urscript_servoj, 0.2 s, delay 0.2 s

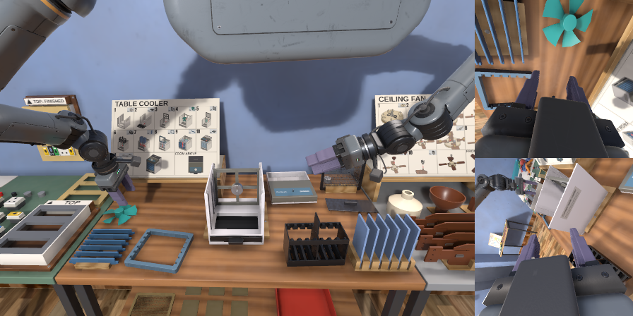R joints 38 76 -122 121 22 16 76, 189 -167 261, 30 85 -43, 47 -52 -71, 56. L joints -12 52 -15 95 -47 -28 150, 355 388 131, 25 -16 -96, 92 -28 29, 50. Torso joints 682. Base. Camera -417 140 608, 89 -14 -44, -17 -99 -3
servoj([0.6550, 1.3238, -2.1212, 2.1184, 0.3766, 0.2763, 1.3340]) # right
rq_move(103) # right
servoj([-0.2098, 0.9115, -0.2696, 1.6561, -0.8258, -0.4847, 2.6168]) # left
rq_move(119) # left
set_torso([0.682])
set_base([0.000, 0.000, 0.0000])

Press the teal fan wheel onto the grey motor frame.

servoj([0.6551, 1.3234, -2.1215, 2.1180, 0.3755, 0.2771, 1.3341]) # right
servoj([0.2865, 0.7460, -0.4774, 1.0983, -1.0693, -0.6198, 2.4372]) # left
set_base([0.000, 0.000, -0.0001])
